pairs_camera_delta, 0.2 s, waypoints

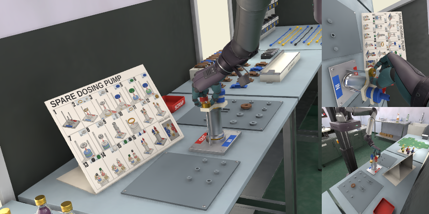R 141 -14 1241, 7 64 76, -99 15 -3, 14, tips 14 26 124, 15 67 125, 6 43 73, -10 40 65, -21 39 59. Base. Camera 1369, -13 -94 -32

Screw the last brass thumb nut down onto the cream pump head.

position x=+4 y=+1 z=-3 rotation rx=-3.8 ry=-18.6 rz=-6.6 grip=-3 thumb thumb_x=+0 thumb_y=+2 thumb_z=+0 index index_x=+0 index_y=-3 index_z=+0 middle middle_x=+0 middle_y=+0 middle_z=+1 ring ring_x=+0 ring_y=+0 ring_z=+1 little little_x=+0 little_y=+0 little_z=+1 | base forward=+0 left=+0 turn_left=+0.0
